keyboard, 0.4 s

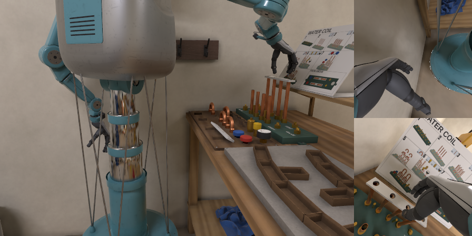R 465 68 1119, 1 100 8, 99 -2 11, 48, tips 15 16 124, 21 81 126, 4 79 125. L -395 456 1167, -27 85 -44, -44 -52 -73, 96, tips 15 12 123, 21 -106 124, 4 -106 125. Base. Camera 1078, 0 25 97, 100 0 0

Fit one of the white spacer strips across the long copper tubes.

R> d2 f2 s25 i4 x10 thumb 0 1 -1 index 0 -4 0 middle 0 -1 0
